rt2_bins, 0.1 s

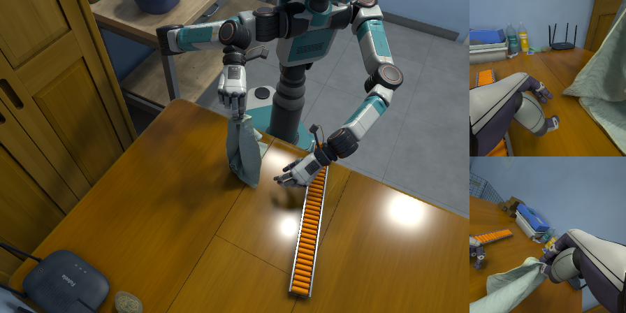R 490 -419 1053, 34 -11 -93, 88 -30 36, 0, tips 15 39 123, 24 52 120, 7 54 124, -8 29 64, -17 31 56. L 584 -290 818, -42 -45 -79, -67 74 -6, 36, tips 15 -22 122, 24 -73 123, 6 -73 122, -9 -31 78, -18 -33 70. Camera 1126 -614 1791, -55 16 -82, 27 96 0

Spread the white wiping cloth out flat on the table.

0 128 128 128 128 128 128 255 128 128 128 128 128 128 128 128 128 128 128 128 128 128 128 129 116 125 122 122 129 156 128 128 128 128 128 128 128 128 128 128 128 128 128 128 128
